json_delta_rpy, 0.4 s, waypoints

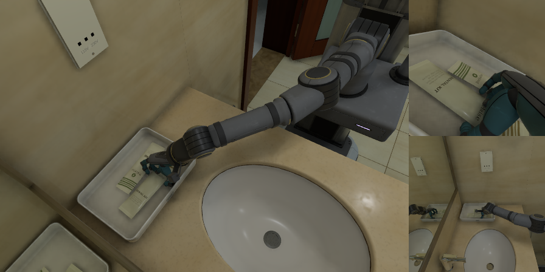R 660 -316 8, 37 0 -93, 0 -100 0, 36, tips 12 6 94, 12 73 95, 5 37 63. Camera 840 18 698, -45 -36 -82, -55 83 -6

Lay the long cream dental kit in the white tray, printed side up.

{"arm": {"position": {"x": -34.7, "y": 7.6, "z": 73.2}, "grip": 0.62, "thumb": {"thumb_x": 0.5, "thumb_y": -9.8, "thumb_z": 10.8}, "index": {"index_x": 0.0, "index_y": 8.8, "index_z": 10.3}, "middle": {"middle_x": 0.0, "middle_y": 0.0, "middle_z": 0.1}}}
